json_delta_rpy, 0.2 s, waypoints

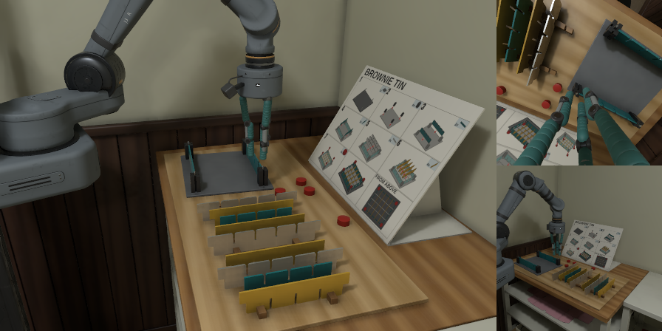R 506 -125 102, 0 0 -100, -77 64 0, 25. Base. Camera -9 -873 470, 50 77 -41, 84 -54 0

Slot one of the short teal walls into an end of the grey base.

{"arm": {"position": {"x": -44.6, "y": -87.9, "z": -0.3}, "rotation": {"roll": -0.2, "pitch": 0.2, "yaw": -17.6}}, "base": {"forward": -0.3, "left": -0.7, "turn_left": 0.0}}
